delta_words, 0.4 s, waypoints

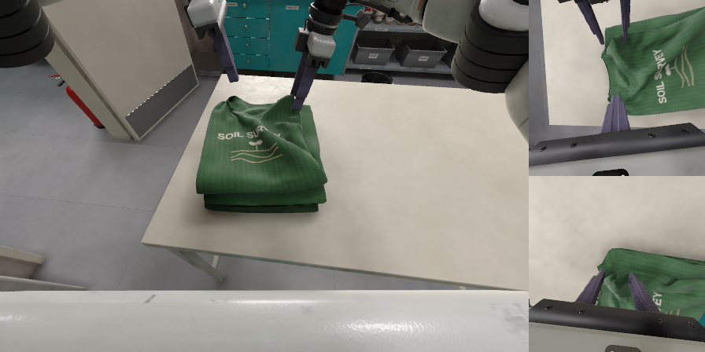R 91 318 493, -18 98 0, 1 0 -100, 56. L -81 257 500, 19 98 7, 1 7 -100, 0. Base. Head 0 55. Camera 1225, 0 82 58, 100 0 0

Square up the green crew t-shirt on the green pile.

R down 12 L right 0 B500500500
